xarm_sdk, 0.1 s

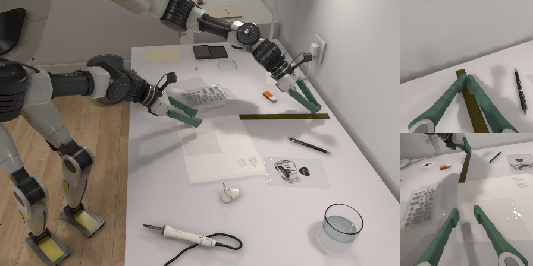R 561 306 37, 48 63 -61, 79 -61 -1, 38. L 851 599 33, 75 16 -64, 21 -98 0, 0. Camera 1121 -404 708, -47 62 -63, 80 60 0
right.set_servo_cartesian([560.8, 306.1, 37.1, -179.5, -52.2, 51.7])
right.set_gripper_position(264)
left.set_servo_cartesian([851.4, 599.1, 33.5, 179.9, -50.0, 12.1])
left.set_gripper_position(0)

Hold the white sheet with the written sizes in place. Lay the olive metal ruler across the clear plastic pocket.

right.set_servo_cartesian([559.3, 306.3, 28.1, -179.5, -52.2, 51.7])
left.set_servo_cartesian([851.8, 596.9, 25.5, 179.9, -50.1, 12.1])
